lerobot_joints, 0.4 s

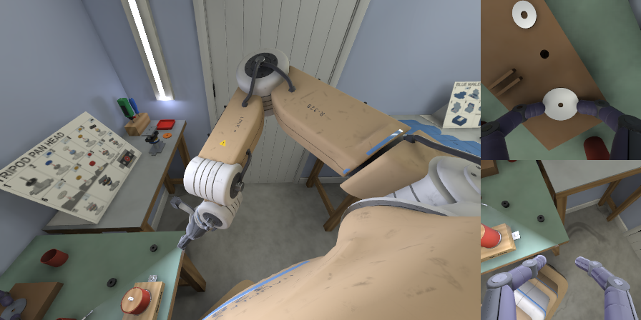R joints 104 4 -117 129 -60 -36 -92, 337 -54 137, 43 27 -86, 53 -85 -1, 42, tips 0 -30 145, 0 29 146. L joints 87 32 -125 54 -57 18 -40, 471 412 25, 1 0 -100, 93 38 1, 40, tips 0 28 130, 0 -28 130. Torso joints 588. Base. Camera 84 -48 613, 58 -44 -69, -60 -80 0
{"right_j1.pos": 104.1, "right_j2.pos": 4.4, "right_j3.pos": -117.1, "right_j4.pos": 129.1, "right_j5.pos": -59.7, "right_j6.pos": -35.5, "right_j7.pos": -92.3, "right_grip.pos": 33, "right_thumb_x.pos": 0.0, "right_thumb_y.pos": -29.7, "right_thumb_z.pos": 145.4, "right_index_x.pos": 0.0, "right_index_y.pos": 28.9, "right_index_z.pos": 146.3, "left_j1.pos": 87.3, "left_j2.pos": 32.2, "left_j3.pos": -125.1, "left_j4.pos": 54.0, "left_j5.pos": -57.0, "left_j6.pos": 17.8, "left_j7.pos": -39.7, "left_grip.pos": 31, "left_thumb_x.pos": 0.0, "left_thumb_y.pos": 28.4, "left_thumb_z.pos": 130.3, "left_index_x.pos": 0.0, "left_index_y.pos": -27.9, "left_index_z.pos": 130.2, "t1.pos": 588.4, "forward.pos": 0.0, "left.pos": 0.0, "turn_left.pos": 0.0}

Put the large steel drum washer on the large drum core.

{"right_j1.pos": 104.1, "right_j2.pos": 4.4, "right_j3.pos": -117.2, "right_j4.pos": 129.3, "right_j5.pos": -59.8, "right_j6.pos": -35.7, "right_j7.pos": -92.1, "right_grip.pos": 34, "right_thumb_x.pos": 0.0, "right_thumb_y.pos": -28.9, "right_thumb_z.pos": 145.3, "right_index_x.pos": 0.0, "right_index_y.pos": 29.4, "right_index_z.pos": 146.3, "left_j1.pos": 93.5, "left_j2.pos": 36.0, "left_j3.pos": -122.8, "left_j4.pos": 64.0, "left_j5.pos": -62.3, "left_j6.pos": 14.8, "left_j7.pos": -36.9, "left_grip.pos": 19, "left_thumb_x.pos": 0.0, "left_thumb_y.pos": 23.8, "left_thumb_z.pos": 128.2, "left_index_x.pos": 0.0, "left_index_y.pos": -20.4, "left_index_z.pos": 128.3, "t1.pos": 588.5, "forward.pos": 0.1, "left.pos": -0.1, "turn_left.pos": 0.0}
